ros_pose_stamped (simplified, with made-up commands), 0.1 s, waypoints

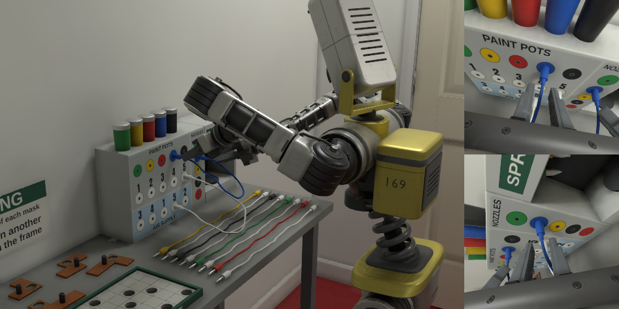R 557 -129 178, 82 47 -33, 0 -57 -82, 24. L 558 2 218, 82 2 -57, 1 -100 -2, 24. Base. Camera -439 1338 756, 51 -80 -31, -84 -54 0
right_pose: {position: {x: 0.5575, y: -0.1285, z: 0.1778}, orientation: {x: -0.786, y: 0.215, z: -0.410, w: 0.410}}
right_gripper: {position: 0.0244}
left_pose: {position: {x: 0.5577, y: 0.0022, z: 0.2179}, orientation: {x: -0.887, y: -0.002, z: -0.462, w: 0.012}}
left_gripper: {position: 0.0236}
base: {forward: 0.0000, left: 0.0000, turn_left: 0.000}

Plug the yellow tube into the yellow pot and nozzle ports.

right_pose: {position: {x: 0.5387, y: -0.1338, z: 0.1849}, orientation: {x: -0.787, y: 0.213, z: -0.410, w: 0.409}}
left_pose: {position: {x: 0.5411, y: 0.0025, z: 0.2271}, orientation: {x: -0.885, y: 0.003, z: -0.465, w: 0.011}}
base: {forward: 0.0009, left: 0.0000, turn_left: 0.000}
